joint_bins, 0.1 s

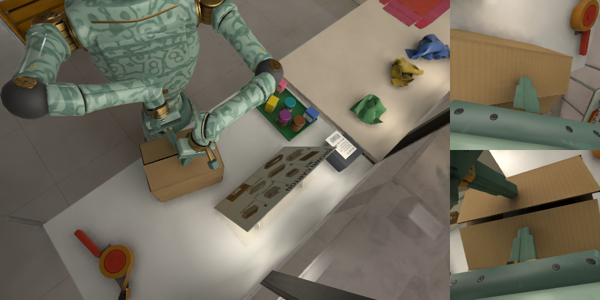R joints 117 12 -116 126 -147 84 99, 421 -7 980, 54 11 -83, 6 -99 -10, 0. L joints 84 25 -77 94 -119 88 41, 502 8 986, 3 -43 -90, 1 -90 43, 0. Torso joints 322. Base. Camera 804 7 1765, -35 17 -92, 33 94 5

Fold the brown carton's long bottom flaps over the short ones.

127 128 127 127 127 128 128 0 126 128 127 129 127 126 129 0 128 128 128 128
